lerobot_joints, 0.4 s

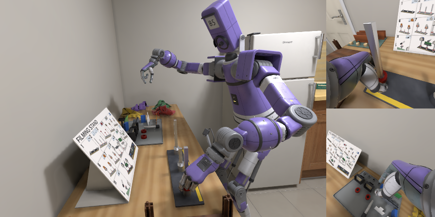R joints 116 71 -69 103 -94 74 -141, 527 -289 1163, 0 26 -97, 100 0 0, 11, tips 15 28 124, 15 65 125, 6 43 74, -10 41 65. L joints 31 56 -9 89 55 -45 40, 535 412 851, 19 -39 -90, -89 -45 0, 27, tips 15 -18 124, 15 -76 125, 7 -44 71, -10 -41 63. Torso joints 451. Base. Camera 737 929 1283, -24 -94 -25, -96 26 -6
{"right_j1.pos": 116.4, "right_j2.pos": 70.6, "right_j3.pos": -68.8, "right_j4.pos": 103.3, "right_j5.pos": -93.5, "right_j6.pos": 74.4, "right_j7.pos": -141.4, "right_grip.pos": 12, "right_thumb_x.pos": 15.0, "right_thumb_y.pos": 27.9, "right_thumb_z.pos": 124.0, "right_index_x.pos": 15.4, "right_index_y.pos": 65.1, "right_index_z.pos": 125.4, "right_middle_x.pos": 6.2, "right_middle_y.pos": 43.4, "right_middle_z.pos": 74.0, "right_ring_x.pos": -9.9, "right_ring_y.pos": 40.5, "right_ring_z.pos": 65.5, "left_j1.pos": 30.9, "left_j2.pos": 55.7, "left_j3.pos": -8.9, "left_j4.pos": 88.7, "left_j5.pos": 55.1, "left_j6.pos": -45.2, "left_j7.pos": 39.8, "left_grip.pos": 28, "left_thumb_x.pos": 15.3, "left_thumb_y.pos": -17.7, "left_thumb_z.pos": 124.3, "left_index_x.pos": 15.0, "left_index_y.pos": -76.2, "left_index_z.pos": 125.2, "left_middle_x.pos": 6.5, "left_middle_y.pos": -44.0, "left_middle_z.pos": 70.8, "left_ring_x.pos": -9.8, "left_ring_y.pos": -41.1, "left_ring_z.pos": 63.3, "t1.pos": 450.7, "forward.pos": 0.0, "left.pos": 0.0, "turn_left.pos": 0.0}

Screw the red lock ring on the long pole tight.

{"right_j1.pos": 116.4, "right_j2.pos": 70.6, "right_j3.pos": -68.8, "right_j4.pos": 103.2, "right_j5.pos": -93.5, "right_j6.pos": 74.5, "right_j7.pos": -141.5, "right_grip.pos": 12, "right_thumb_x.pos": 15.0, "right_thumb_y.pos": 27.8, "right_thumb_z.pos": 124.0, "right_index_x.pos": 15.5, "right_index_y.pos": 64.8, "right_index_z.pos": 125.2, "right_middle_x.pos": 6.1, "right_middle_y.pos": 43.5, "right_middle_z.pos": 74.1, "right_ring_x.pos": -9.9, "right_ring_y.pos": 40.5, "right_ring_z.pos": 65.6, "left_j1.pos": 32.8, "left_j2.pos": 37.2, "left_j3.pos": -5.1, "left_j4.pos": 100.3, "left_j5.pos": 4.7, "left_j6.pos": -76.0, "left_j7.pos": 90.1, "left_grip.pos": 29, "left_thumb_x.pos": 15.4, "left_thumb_y.pos": -17.6, "left_thumb_z.pos": 124.3, "left_index_x.pos": 15.0, "left_index_y.pos": -76.3, "left_index_z.pos": 125.2, "left_middle_x.pos": 6.5, "left_middle_y.pos": -43.2, "left_middle_z.pos": 73.7, "left_ring_x.pos": -9.8, "left_ring_y.pos": -40.5, "left_ring_z.pos": 66.2, "t1.pos": 449.9, "forward.pos": 0.0, "left.pos": 0.1, "turn_left.pos": 0.0}
